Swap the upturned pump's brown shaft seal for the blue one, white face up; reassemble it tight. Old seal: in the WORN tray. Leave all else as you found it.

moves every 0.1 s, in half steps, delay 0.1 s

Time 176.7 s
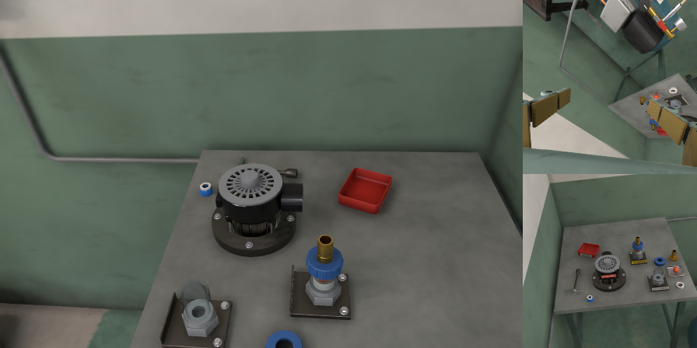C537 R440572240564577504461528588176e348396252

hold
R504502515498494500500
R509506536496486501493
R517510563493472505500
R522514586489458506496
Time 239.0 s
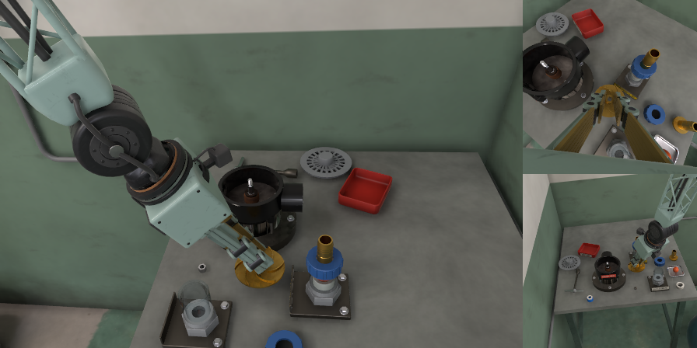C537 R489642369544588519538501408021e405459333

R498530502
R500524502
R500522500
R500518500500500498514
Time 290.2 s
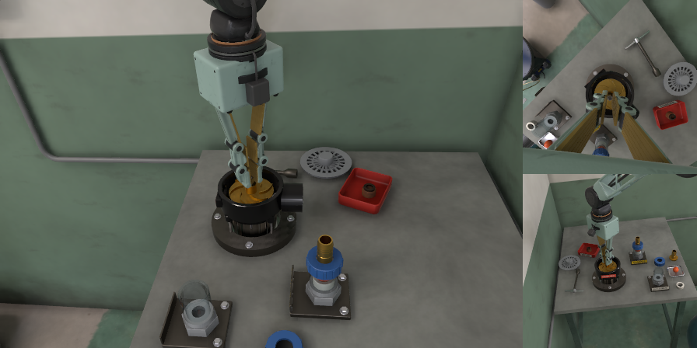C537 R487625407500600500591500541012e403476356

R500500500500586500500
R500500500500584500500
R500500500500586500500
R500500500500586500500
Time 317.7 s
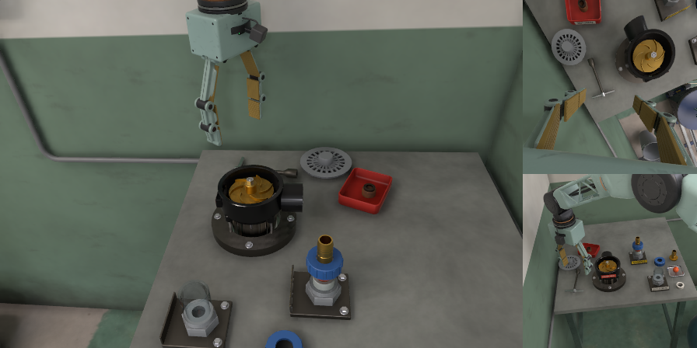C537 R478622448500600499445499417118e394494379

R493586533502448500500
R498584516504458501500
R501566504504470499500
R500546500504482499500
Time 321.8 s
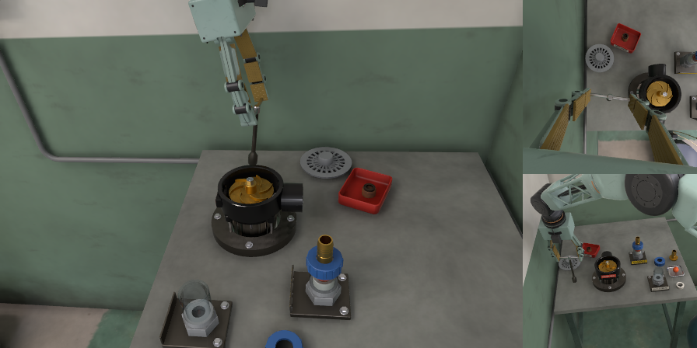C537 R490612450521598495476500403096e389487381

R500500500500500500490
R500500498500500500490
hold
hold
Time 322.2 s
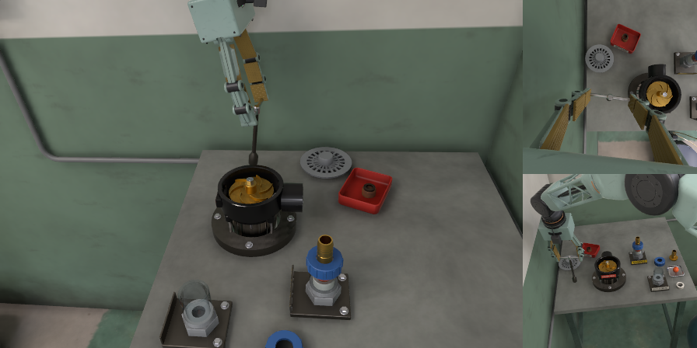C537 R489612450521598495476500403095e389486381

hold
hold
hold
R500478502
R500452500
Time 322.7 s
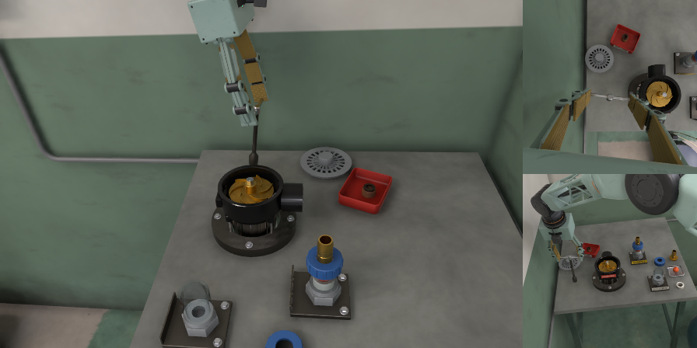C537 R489612450521598495476500403095e389486381

R498420498500498500500
R497406492500492502500
R489404478500478502500
R485412463502462500500
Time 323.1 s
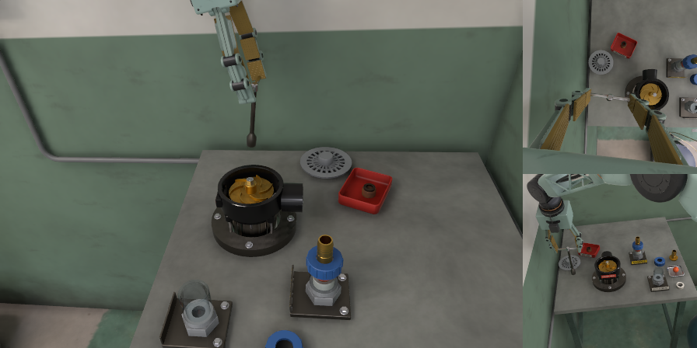C537 R489594448522598497484500401095e386473377

R479438448505450497500
R474468440505442497500
R473494434501438494500
R473500435501438494500
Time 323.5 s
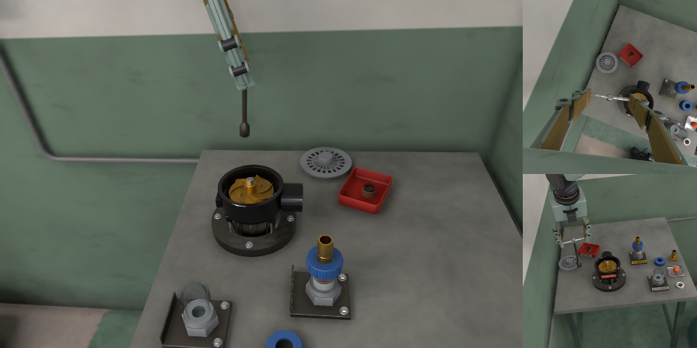C537 R484586437526596509524503403095e380449364

R474502440499442492500
R476504442499446492500
R477506446497450490500
R481504451497454490500
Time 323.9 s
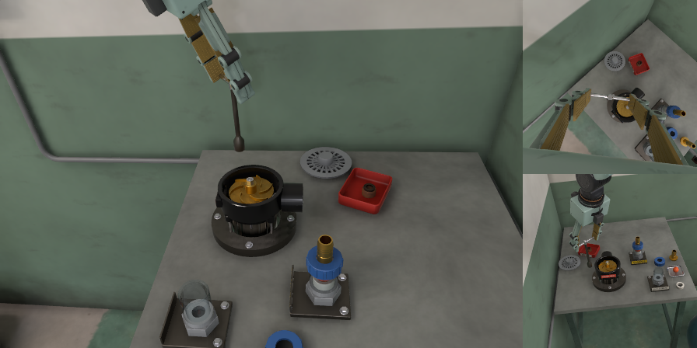C537 R479587426528594520557500418095e378439355

R482502457497460490500
R484502459497462490500
R485502463497466490500
R486502468498470488500
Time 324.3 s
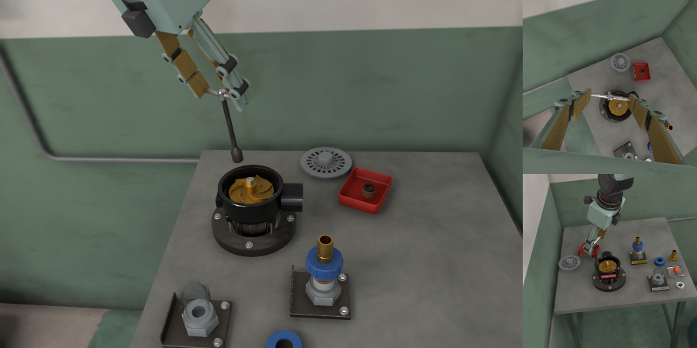C537 R475588416530591528579492440095e376431345

R486502468498472488500
R486502470497474490500
R490502472497476492500
R494502483499484496500
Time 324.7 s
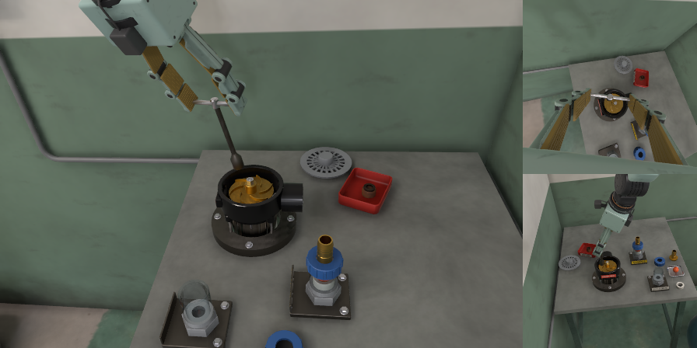C537 R473588411532589532587485454095e376428341

R497500492
hold
hold
R508504487498498498500
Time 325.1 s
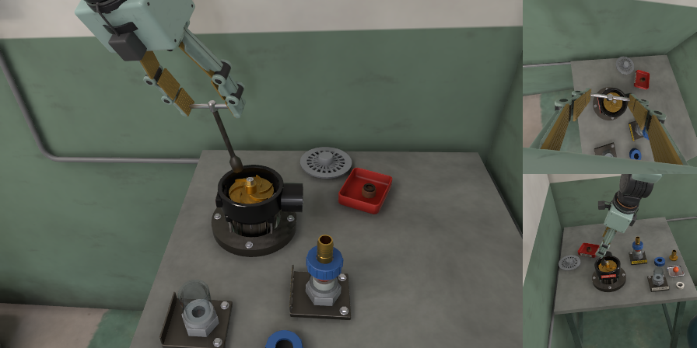C537 R472588409532589534589484458095e376427339

R516508476500494498500
R518508470502492498500
R516506474502492498500
R510510483
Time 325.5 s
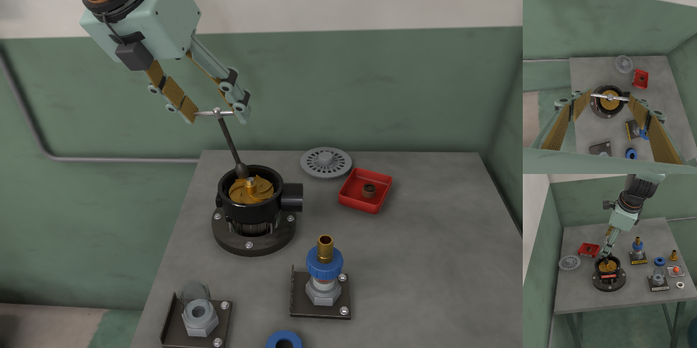C537 R476590404531588536591483463095e379428336

R503514494
R500510500
hold
hold
